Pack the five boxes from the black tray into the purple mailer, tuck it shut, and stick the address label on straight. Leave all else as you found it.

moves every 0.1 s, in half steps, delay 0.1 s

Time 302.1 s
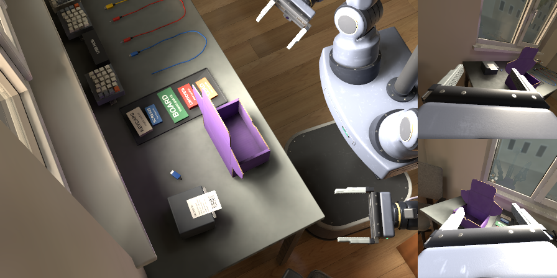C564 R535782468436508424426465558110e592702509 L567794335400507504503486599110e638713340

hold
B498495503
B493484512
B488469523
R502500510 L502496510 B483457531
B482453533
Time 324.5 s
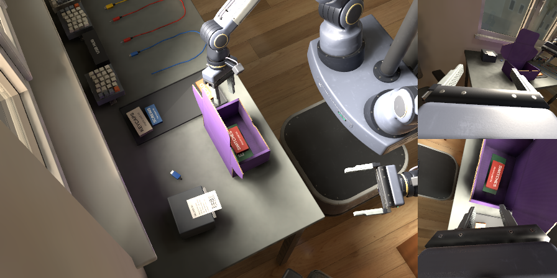C564 R497826443509594468433482428055e546733506 L583815357401507490489486598110e652734372

R472488579506472522500
R469488575507472523500
R466494561508472521500
R460498544507472520540
R450504529506472522540
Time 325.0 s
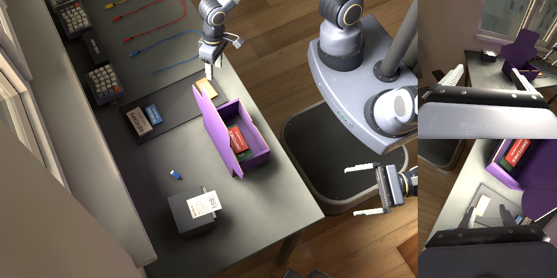C564 R489823464497597475460476411055e550731515 L583815357401507490489486598110e652734372

R445508514507472523540
R438514495507472523540
R431520480506472522540
R424526464506474522528
R419530452506474522500
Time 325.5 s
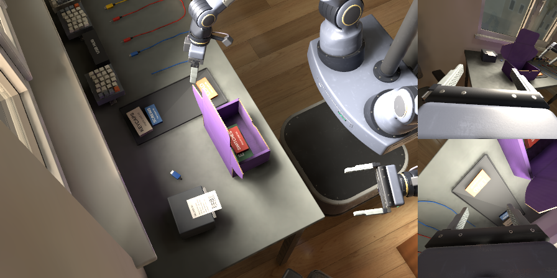C564 R473827465483596478490476403095e543735513 L583815357401507490489486598110e652734372

R417532444506472522500
R417532444505472524500
R417532444505472524500
R419530445506472522500
R422530447506474522500
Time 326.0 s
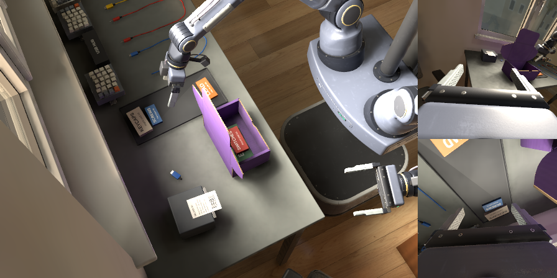C564 R450836451469592477521483404110e529749501 L583815357401507490489486598110e652734372

R428528452506474525500
R436524459506474525500
R445520467505476524500
R461514479503482518500
R477508488502490513500
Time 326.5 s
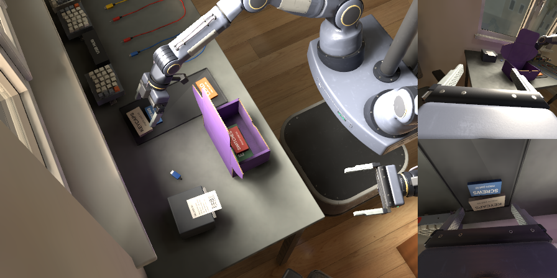C564 R430843438457586473547496412110e519766492 L583815357401507490489486598110e652734372

R490502494500496507500
hold
hold
hold
R497506498
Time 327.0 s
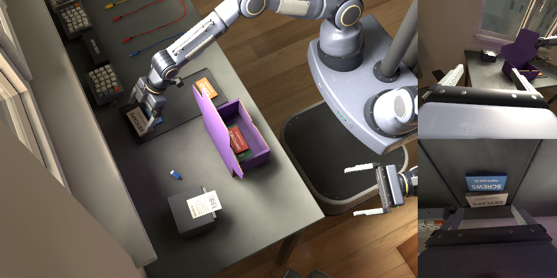C564 R427845436453584472551500414110e518769491 L583815357401507490489486598110e652734372

R492516493500500500497
R492526490
R489526491
R490526494
R493522496500500500497
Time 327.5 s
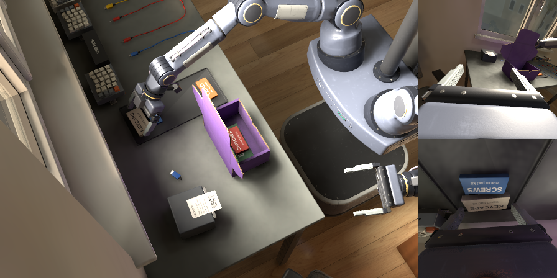C564 R424851434453584472551500414107e516775488 L583815357401507490489486598110e652734372

R497514498500500500497
R498508499500500500497
hold
hold
R501500503499500502497
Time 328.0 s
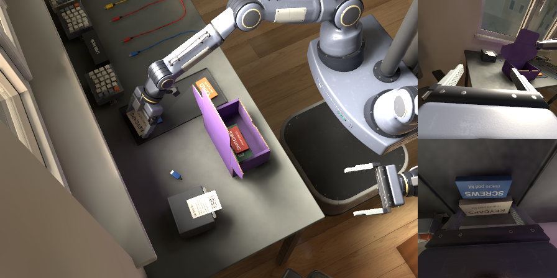C564 R423854433453584472551500414103e515779487 L583815357401507490489486598110e652734372

hold
R502500501500500500497
hold
R502498501500500500497
R505490503
R510478506
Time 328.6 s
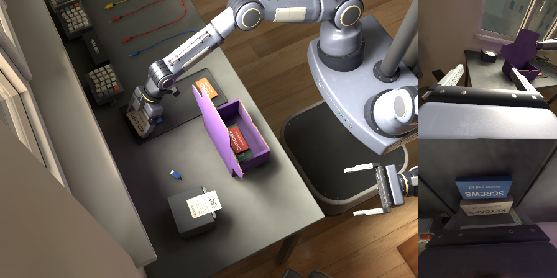C564 R423854433453584472551500414099e515778487 L583815357401507490489486598110e652734372

R518460513
R528450524500500500497
R544450540
R560456555
R573464562
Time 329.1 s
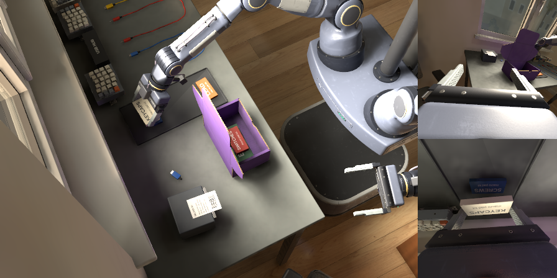C564 R431843440453584472551500414099e519764493 L583815357401507490489486598110e652734372

R579468566
R584470562501502498500
R586472556501504498500
R589474551
R590474544500502500500
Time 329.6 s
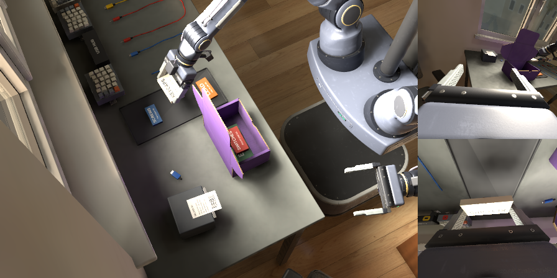C564 R454835457452584473550500413099e534743506 L583815357401507490489486598110e652734372

R584478527501504498500
R579482508501504498500
R572488485
R570490465500502500500
R565494441e536482456
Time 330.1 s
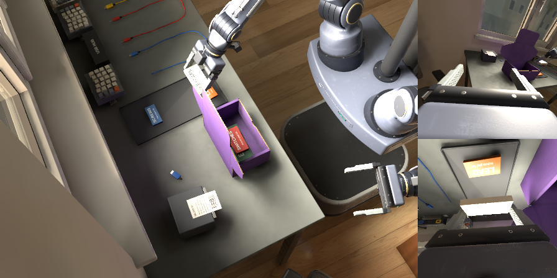C564 R475830459452584474547500412099e551730509 L583815357401507490489486598110e652734372

R558498425500502500500
R557500415501504498500
R557500413
R557498408500502500500
R556500410
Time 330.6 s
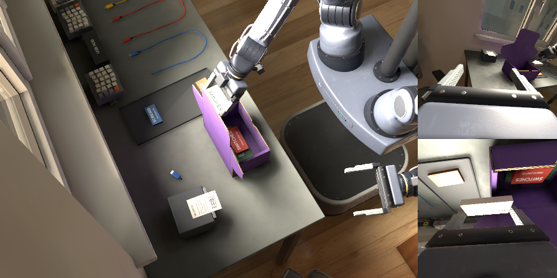C564 R491830437451584476545500411099e561727492 L583815357401507490489486598110e652734371

R558500411500502500500
R552500417
R541500436
R526500460498502499500
R513498482
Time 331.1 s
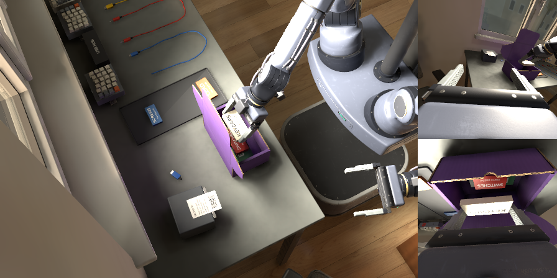C564 R504830415451584477544501410099e570729475 L583815357401507490489486598110e652734372

hold
hold
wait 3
R500498504
hold
hold
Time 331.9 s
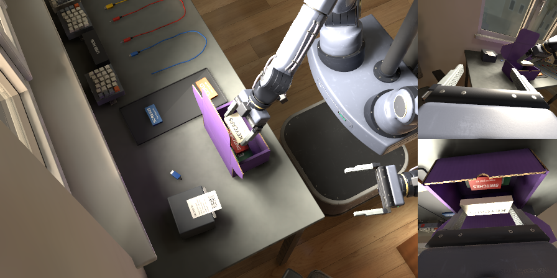C564 R505830414451584476543500410099e571729474 L583815357401507490489486598110e652734372

hold
R501502503499498502500
R498506503
R495514504500498500500
R493528503500498500500
R497548501500498500500
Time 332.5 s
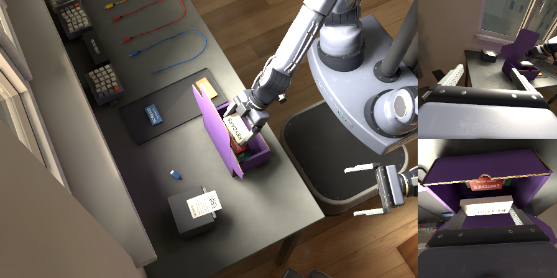C564 R504832414451584476544500410099e570730473 L583815357401507490489486598110e652734372

R501560503
R501556503
R501544503
R501530503
R501516503500500500511
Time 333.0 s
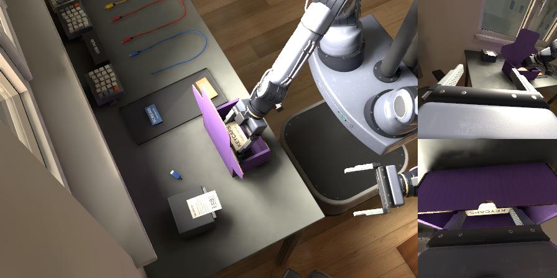C564 R504846414451584476545500411099e570736462 L583815357401507490489486598110e652734372

hold
hold
hold
hold
hold
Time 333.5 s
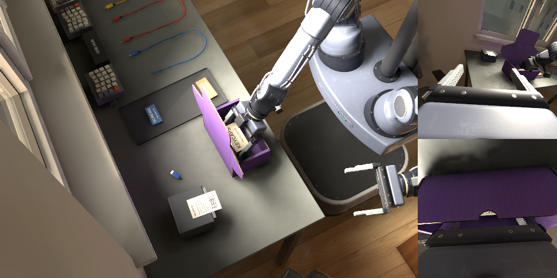C564 R504848414451584476545500411110e570738460 L583815357401507490489486598110e652734371

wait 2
R502482501
R501460503
R499436506
R494420515
R484424535
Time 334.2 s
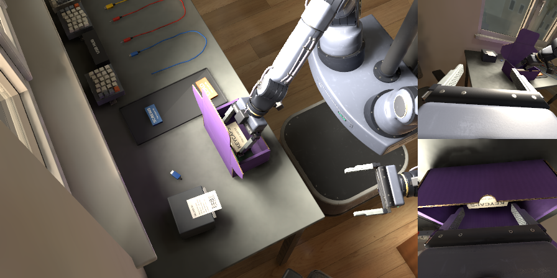C564 R504840415451584476545500411110e570733467 L583815357401507490489486598110e652734372

R471442557
R459458576
R455468587
R452472592
R454472589
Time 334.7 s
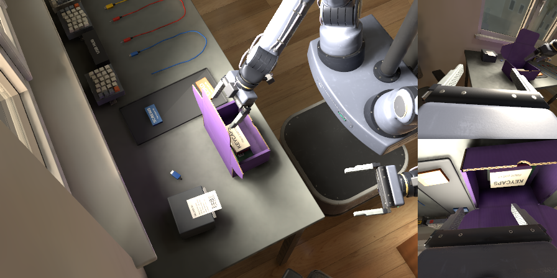C564 R495825431451584475545500411110e565726489 L583815357401507490489486598110e652734371

R452470592501500498500
R451472590
R450478580
R448486567500500500497
R443498552
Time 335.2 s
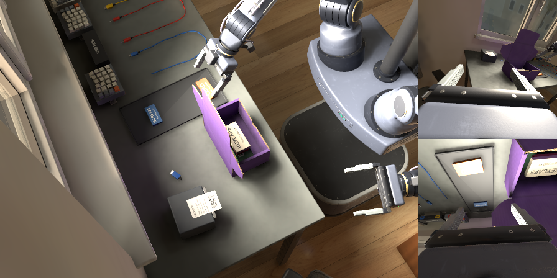C564 R481818454452584476545500411110e560725509 L583815357401507490489486598110e652734371

R439512536
R432526516501500498500
R429538497501498498497
R425548481
R424554471500498500497
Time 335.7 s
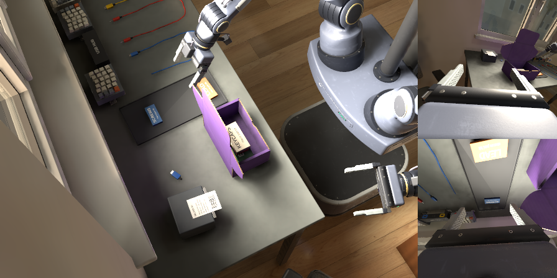C564 R463823461454585476546500411104e548732509 L583815357401507490489486598110e652734371

R429554462500500500500
R432556455501502498497
R441554444501504498500
R449550441500504500497
R464536451500504500500
